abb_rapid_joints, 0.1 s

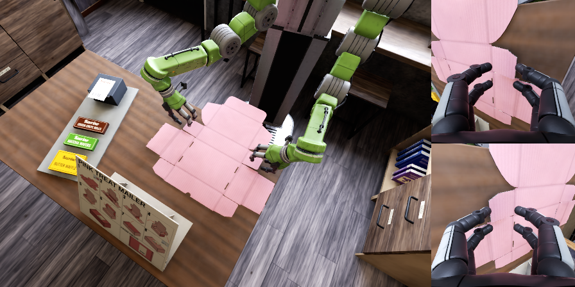R joints 38 -13 69 42 79 -139 -56, 446 -352 58, 10 45 -89, 20 87 46, 39, tips 19 -28 147, 18 28 147, -18 28 147, -18 -28 146. L joints -11 11 32 61 75 -130 -38, 526 -7 58, -10 -44 -89, 20 87 -45, 39, tips 19 28 146, 18 -27 147, -18 -27 147, -18 28 146. Torso joints 699. Base. Camera 920 -90 880, -44 -12 -89, -31 95 3
T_ROB_R: MoveAbsJ [38.2,-12.5,68.6,41.7,78.9,-138.8,-56.5], vmax, fine, tool0;
T_ROB_R: g_MoveTo 39.4;
T_ROB_R: Set_thumb [18.6,-27.7,146.8];
T_ROB_R: Set_index [18.4,27.7,146.9];
T_ROB_R: Set_middle [-18.4,27.7,146.9];
T_ROB_R: Set_ring [-18.4,-28.0,146.4];
T_ROB_L: MoveAbsJ [-11.2,11.2,31.8,61.5,74.9,-130.3,-37.8], vmax, fine, tool0;
T_ROB_L: g_MoveTo 39.4;
T_ROB_L: Set_thumb [18.6,28.1,146.3];
T_ROB_L: Set_index [18.4,-27.3,146.9];
T_ROB_L: Set_middle [-18.4,-27.3,146.9];
T_ROB_L: Set_ring [-18.4,27.6,146.3];
Set_torso [698.9];
Set_base [0.0,0.0,0.0];

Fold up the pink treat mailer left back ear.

T_ROB_R: MoveAbsJ [38.2,-12.1,67.0,42.2,77.9,-137.6,-57.6], vmax, fine, tool0;
T_ROB_R: g_MoveTo 39.9;
T_ROB_R: Set_thumb [18.6,-27.9,146.9];
T_ROB_R: Set_index [18.4,28.1,147.0];
T_ROB_R: Set_middle [-18.4,28.1,147.0];
T_ROB_R: Set_ring [-18.4,-28.3,146.5];
T_ROB_L: MoveAbsJ [-15.1,10.7,32.8,62.4,71.6,-130.1,-34.6], vmax, fine, tool0;
T_ROB_L: g_MoveTo 39.8;
T_ROB_L: Set_thumb [18.6,28.3,146.4];
T_ROB_L: Set_index [18.4,-27.6,146.9];
T_ROB_L: Set_middle [-18.4,-27.7,146.9];
T_ROB_L: Set_ring [-18.4,28.4,146.3];
